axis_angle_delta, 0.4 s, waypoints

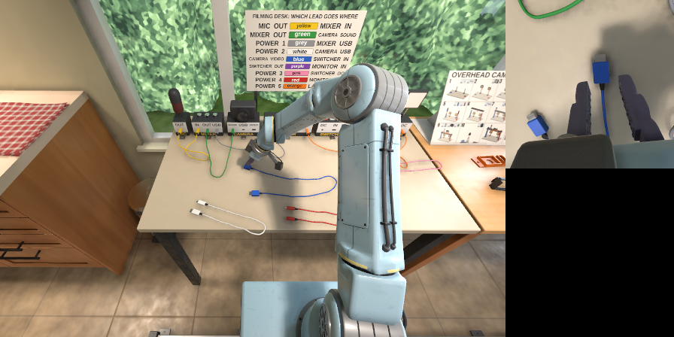R 590 199 854, 13 43 -90, 96 -30 0, 29. Base. Head 0 49. Camera 18 185 1469, 66 0 -75, 0 -100 0

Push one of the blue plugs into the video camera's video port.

position: 0.1 0.5 -3.6; rotation: 0.02 0.02 -1.00 5.4
base: 0.0 0.0 0.0
head: -0.1 0.0
